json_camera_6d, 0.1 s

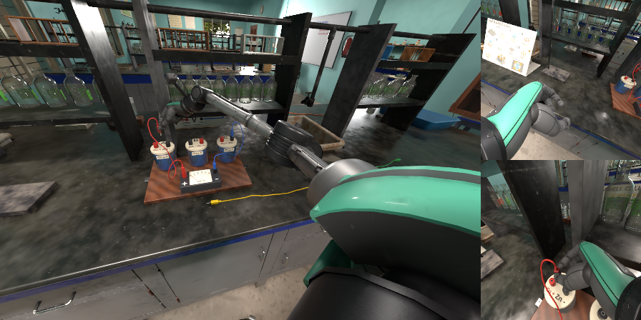R -310 -130 620, -64 76 12, -51 -54 68, 0, tips 14 37 124, 16 59 125, 7 45 62, -10 43 56, -22 42 50. L -497 176 151, 37 23 90, 82 37 -43, 16, tips 15 -25 124, 15 -69 126, 6 -44 74, -10 -40 66, -22 -39 60. Base. Head -41 33. Camera 479, 5 -80 -59
{"right": {"position": [-0.310, -0.130, 0.620], "rotation": [-0.577, -0.372, -0.728, -0.507, -0.535, 0.676], "gripper": 0.000, "thumb": [0.014, 0.037, 0.124], "index": [0.016, 0.059, 0.125], "middle": [0.007, 0.045, 0.062], "ring": [-0.010, 0.043, 0.056], "little": [-0.022, 0.042, 0.050]}, "left": {"position": [-0.497, 0.176, 0.151], "rotation": [0.434, -0.899, 0.056, 0.822, 0.370, -0.434], "gripper": 0.016, "thumb": [0.015, -0.025, 0.124], "index": [0.015, -0.069, 0.126], "middle": [0.006, -0.044, 0.074], "ring": [-0.010, -0.040, 0.066], "little": [-0.022, -0.039, 0.060]}, "base": [0.000, 0.000, 0.000], "head": [-0.715, 0.577]}

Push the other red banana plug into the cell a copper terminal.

{"right": {"position": [-0.312, -0.131, 0.635], "rotation": [-0.572, -0.377, -0.728, -0.499, -0.544, 0.674], "gripper": 0.000, "thumb": [0.017, 0.051, 0.119], "index": [0.018, 0.045, 0.120], "middle": [0.007, 0.045, 0.063], "ring": [-0.010, 0.043, 0.056], "little": [-0.022, 0.042, 0.051]}, "left": {"position": [-0.496, 0.175, 0.151], "rotation": [0.435, -0.899, 0.055, 0.821, 0.370, -0.434], "gripper": 0.016, "thumb": [0.016, -0.025, 0.124], "index": [0.016, -0.068, 0.126], "middle": [0.006, -0.044, 0.074], "ring": [-0.010, -0.041, 0.066], "little": [-0.022, -0.039, 0.059]}, "base": [0.000, 0.000, 0.000], "head": [-0.714, 0.577]}
